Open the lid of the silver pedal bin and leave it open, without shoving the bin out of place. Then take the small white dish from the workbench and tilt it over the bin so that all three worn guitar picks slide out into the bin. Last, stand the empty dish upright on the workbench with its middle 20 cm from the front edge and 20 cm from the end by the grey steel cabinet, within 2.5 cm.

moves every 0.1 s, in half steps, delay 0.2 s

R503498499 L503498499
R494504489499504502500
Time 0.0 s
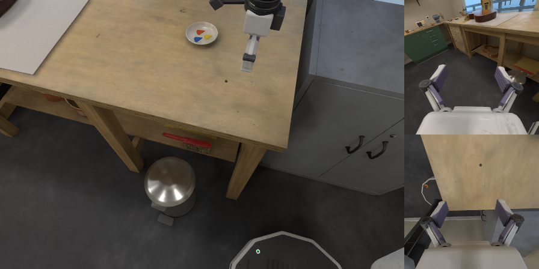C563 R529612362500600500526500597096e605535359 L438610170439517577579522558096e506540091

R478512474496510505500
R458522454493518508500
R440530438492524510500
R431538428491528512500
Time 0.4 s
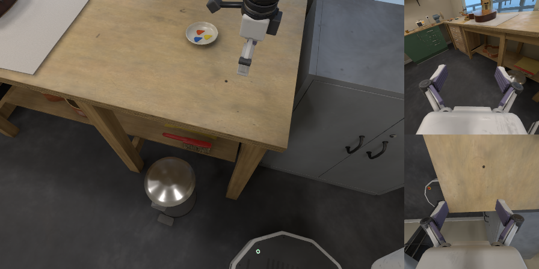C563 R526614359498600498530502595096e603533358 L438610170439517577579522558096e506540091

R426542424491532513500
R426544424490532515500
R426546424491532518500
R427548427490534520500
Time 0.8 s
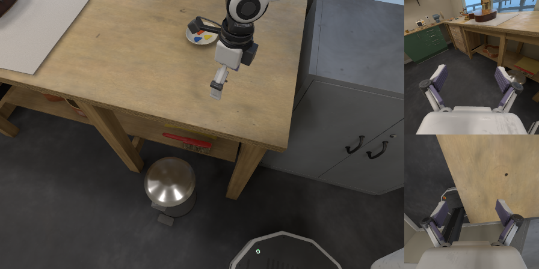C563 R512622345491599494548509587096e583521349 L438610170439517577579522558096e506540091

R429552428490536520489
R432558431492536521500
R435564436492534521469
R439570440492536521500
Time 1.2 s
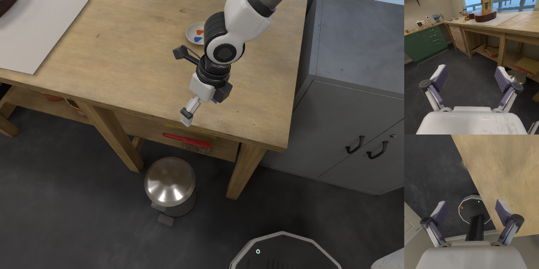C563 R497632331479598493566519573092e560517337 L438610170439517577579522558096e506540091

R445574449494536521474
R452578453493536523500
R458582460493534523472
R464584467493534525500
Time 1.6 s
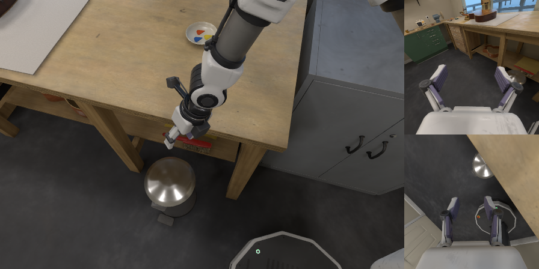C563 R483649318465593497579532552046e533525319 L438610170439517577579522558096e506540091

R467588470494534526474
R471590474494534526500
R474590477494532526485
R479588481494532526500
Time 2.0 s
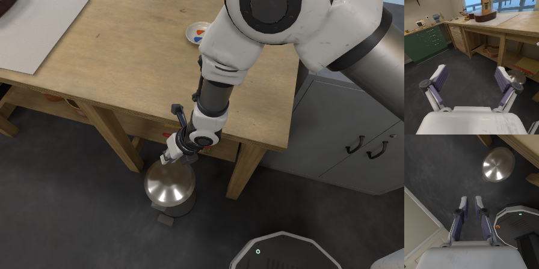C563 R477664312452588502583544534007e521537312 L438610170439517577579522558096e506540091

R485588483494532526500
R489586485494530528500
R492584486495530530500
R497582486495530530500
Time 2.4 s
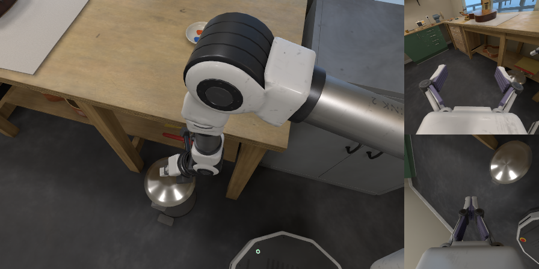C563 R472682308440579511580558514000e510557303 L438610170439517577579522558096e507540091

R501580487495530530500
R505578487495528530500
R509574488495528530500
R511568487495526530500
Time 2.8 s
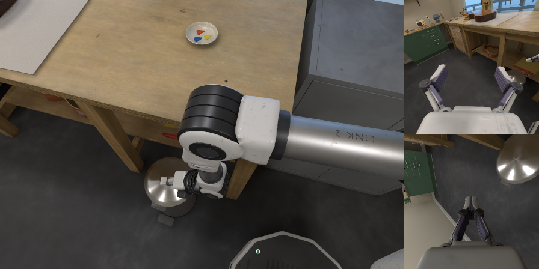C563 R471698306429567521568573497000e507580296 L438610170439517577579522558096e507540091

R513560488496524528500
R514546491498520523500
R511532494498514516500
R508516497498508510500
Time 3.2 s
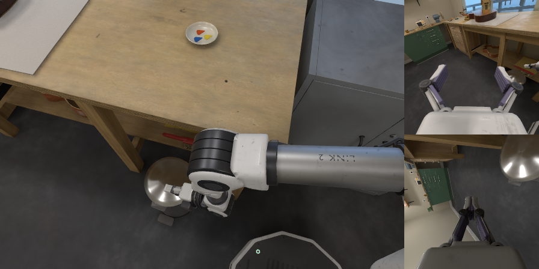C563 R473713303422553533550585483000e510606288 L438610170439517577579522558096e507540091

R504506500498504506500
hold
hold
hold
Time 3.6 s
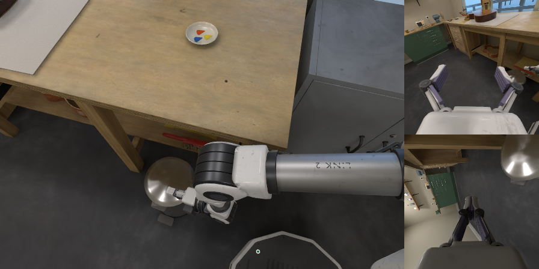C563 R474715302421549535545587480000e511610287 L438610170439517577579522558096e506540091

hold
hold
R503498503
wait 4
R502504501 L504504501
R502514501e501516498 L504512501e493514506
R502524501e500528500 L502524501e496526505
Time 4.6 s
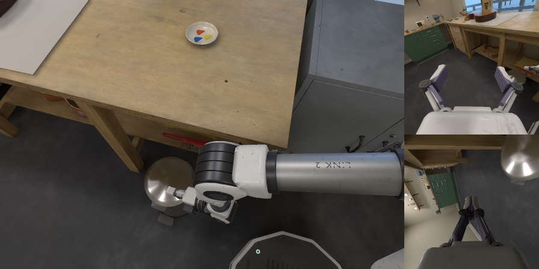C563 R474715302421549535545587480000e511610287 L438610170439517577579522557096e506540091

R502534501e498536499 L502534501e499538504
R502542501e500544500 L502542501e495542507
R502552501e503554499 L504550501e490548509
R502560501e506562500 L504558501e484550513
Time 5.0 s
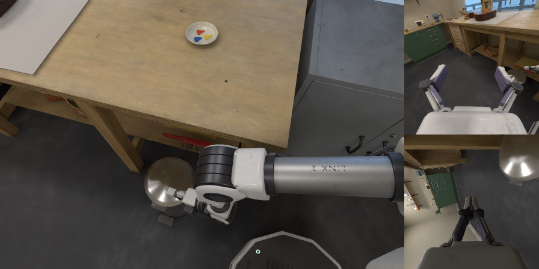C563 R474719302420549535545587480000e511614287 L438615170439517577579522557096e506545091

R502554501e504556500 L504552501e487548510
R502548501e502550501 L504546501e493546508
R502542501e500546500 L504542501e496544505
R502544501e500546500 L504542501e495544507
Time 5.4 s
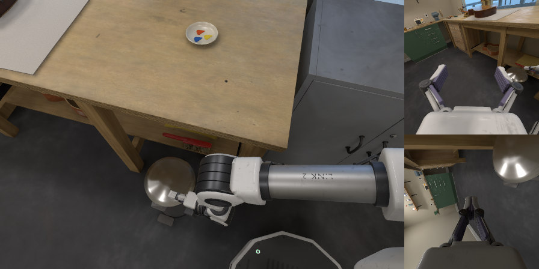C563 R474732302420549535545587480000e512628287 L438627170439517577579522558096e505557092

R502546501e500548500 L502544501e493546506
R502546501e500550500 L502546501e493546506
R502544501e500548500 L504544501e496546505
R502544501e500546500 L504542501e496544505
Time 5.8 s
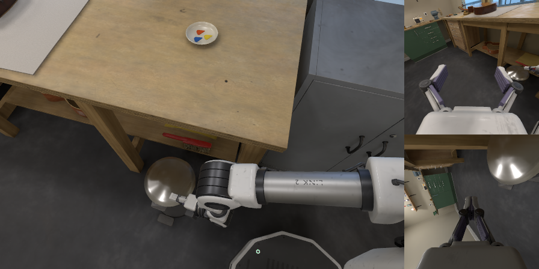C563 R474740302420549535545587480000e512635287 L438635170439517577579522558096e505564092

R502544501e500548500 L504542501e495544507
R502546501e502550501 L502546501e493546506
R501546503e500550500 L502546501e495546507
R501546503e500548500 L502544501e496546505
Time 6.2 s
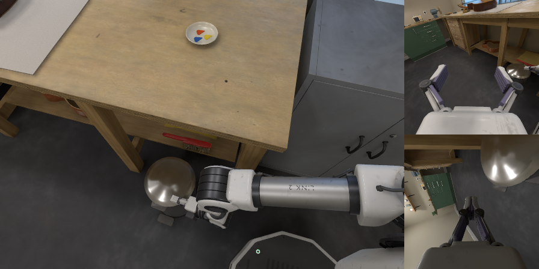C563 R474749302420549535545587480000e512644287 L438644170439517577579522558096e505573092

R502546501e500548500 L504544501e496546505
R502546501e501550498 L504544501e496546505
R500546500e501548498 L504544501e496546505
R500546500e501550498 L502546501e493546506
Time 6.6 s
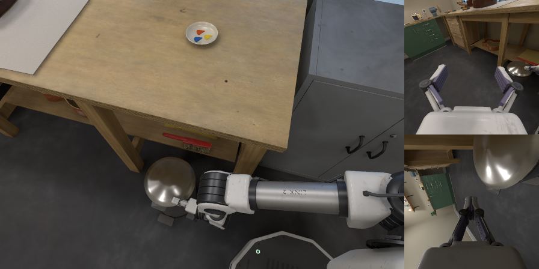C563 R474759303421549535545587480000e512654287 L438654170439517577579522557096e505583092

R502546501e501548498 L503546499e493546506
R502542501e500546500 L502542501e496544505
R502536501e498540499 L504534501e502542501
R502528501e496532499 L504526501e504538500
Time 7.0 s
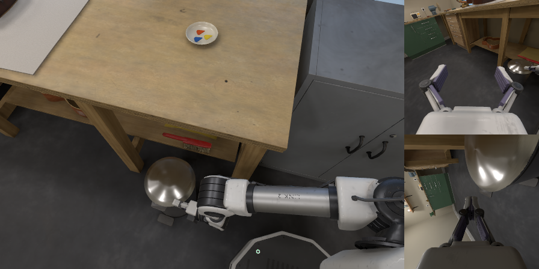C563 R474768302421549535545587480000e512663287 L438664170439517577579522558096e505592092

R500518500e496522499 L503516499e502524501
L502508501e496510505
R502502501
hold
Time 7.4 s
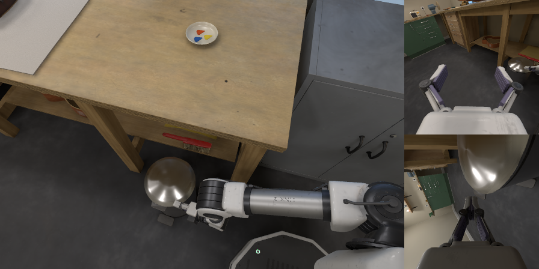C563 R474774303420549535545587480000e511669287 L438670170439517577579522557096e506599091

hold
hold
R492516486
R485532473
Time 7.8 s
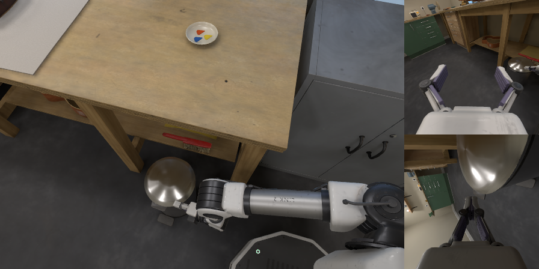C563 R474775303420549535545587480000e511669287 L438670170439517577579522558096e506600091

R480550462
R478558464
R480564473
R482562485
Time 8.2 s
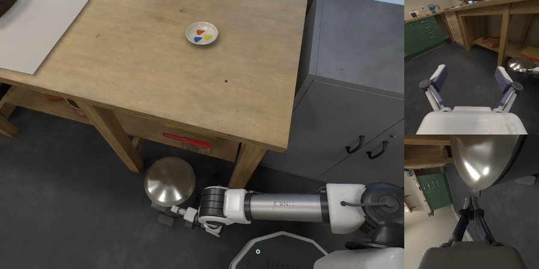C563 R471782297421549535545587480000e513675283 L438670170439517577579522558096e506600091

R487558495
R487554501
R486548508499498497500
R482540508
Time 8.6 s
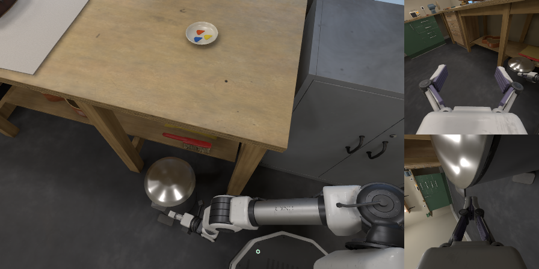C563 R467794295421549536545587480000e520688280 L438670170439517577579522557096e506600091

R477528510
R472516513
R468506516
R469498514
